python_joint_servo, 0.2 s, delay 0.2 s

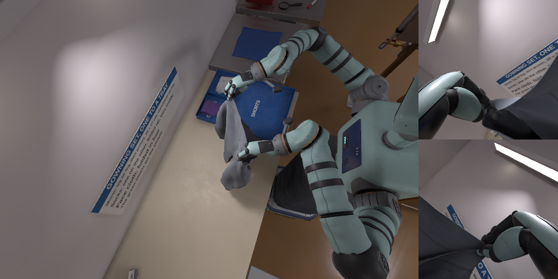R joints 100 54 -60 94 84 -62 60, 561 -30 595, 45 28 -85, 72 44 53, 0, tips 14 32 105, 18 40 105, 3 37 105. L joints 134 67 -95 116 107 -110 129, 465 176 588, 39 16 -91, -84 -34 -42, 0, tips 5 -47 98, 16 -23 95, 3 -52 109. Torso joints 399. Base. Camera 466 385 1213, 18 -35 -92, -96 -25 -10
right.servo_j([1.740, 0.938, -1.044, 1.640, 1.459, -1.076, 1.047])
right.gripper.move(0.000)
right.move_thumb(0.014, 0.032, 0.105)
right.move_index(0.018, 0.040, 0.105)
right.move_middle(0.003, 0.037, 0.105)
left.servo_j([2.331, 1.170, -1.650, 2.022, 1.870, -1.916, 2.258])
left.gripper.move(0.000)
left.move_thumb(0.005, -0.047, 0.098)
left.move_index(0.016, -0.023, 0.095)
left.move_middle(0.003, -0.052, 0.109)
torso.move(0.399)
base.move(0.000, 0.000, 0.000)

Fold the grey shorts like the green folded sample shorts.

right.servo_j([1.741, 0.923, -1.007, 1.571, 1.594, -1.037, 0.846])
right.move_thumb(0.019, 0.075, 0.076)
right.move_index(0.014, 0.012, 0.086)
right.move_middle(0.005, 0.023, 0.095)
left.servo_j([2.242, 1.203, -1.602, 2.132, 1.693, -1.796, 2.217])
left.move_thumb(0.017, -0.071, 0.080)
left.move_index(0.015, -0.019, 0.092)
left.move_middle(0.004, -0.028, 0.096)
